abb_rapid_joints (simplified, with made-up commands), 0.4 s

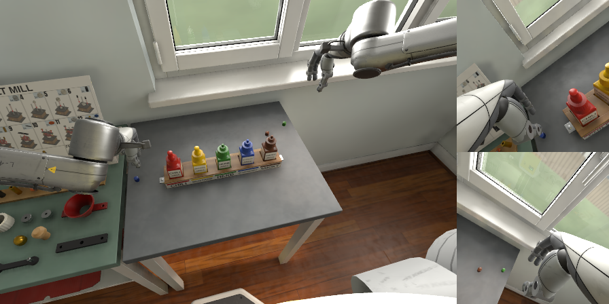R joints 100 86 -120 114 55 -39 77, 657 -419 252, 0 0 -100, 99 -11 0, 41, tips 14 22 134, 26 79 135, 7 80 135, -11 43 71. L joints 81 58 -109 127 27 -65 111, 583 153 124, 0 0 -100, -100 0 0, 12, tips 15 -31 134, 16 -72 136, 7 -47 80, -11 -44 71. Torso joints 714. Base. Head -13 51. Camera 130 -18 657, 61 -14 -78, -23 -97 0
T_ROB_R: MoveAbsJ [100.3,85.6,-120.5,114.4,54.7,-38.6,76.7], v10, fine, tool0;
T_ROB_R: g_MoveTo 41.2;
T_ROB_R: Set_thumb [13.9,22.1,133.6];
T_ROB_R: Set_index [25.6,79.2,135.2];
T_ROB_R: Set_middle [7.0,79.7,134.8];
T_ROB_R: Set_ring [-10.6,43.1,71.4];
T_ROB_L: MoveAbsJ [80.6,57.6,-108.5,127.1,27.3,-65.4,110.8], v10, fine, tool0;
T_ROB_L: g_MoveTo 12.1;
T_ROB_L: Set_thumb [15.4,-31.2,134.2];
T_ROB_L: Set_index [15.8,-71.8,136.1];
T_ROB_L: Set_middle [7.0,-47.3,80.5];
T_ROB_L: Set_ring [-10.8,-43.6,70.9];
Set_torso [714.3];
Set_base [0.0,0.0,0.0];
Set_head [-13.1,51.0];

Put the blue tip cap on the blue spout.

T_ROB_R: MoveAbsJ [100.2,85.6,-120.4,114.4,54.4,-38.7,77.0], v10, fine, tool0;
T_ROB_R: g_MoveTo 41.3;
T_ROB_R: Set_thumb [14.1,22.2,133.6];
T_ROB_R: Set_index [26.0,78.9,135.2];
T_ROB_R: Set_middle [6.9,79.3,134.8];
T_ROB_R: Set_ring [-10.6,43.4,70.6];
T_ROB_L: MoveAbsJ [72.2,58.6,-109.9,120.3,18.2,-59.5,110.7], v200, fine, tool0;
T_ROB_L: g_MoveTo 12.6;
T_ROB_L: Set_thumb [15.1,-30.4,134.1];
T_ROB_L: Set_index [16.0,-71.1,135.0];
T_ROB_L: Set_middle [7.0,-47.2,80.5];
T_ROB_L: Set_ring [-10.8,-43.6,71.1];
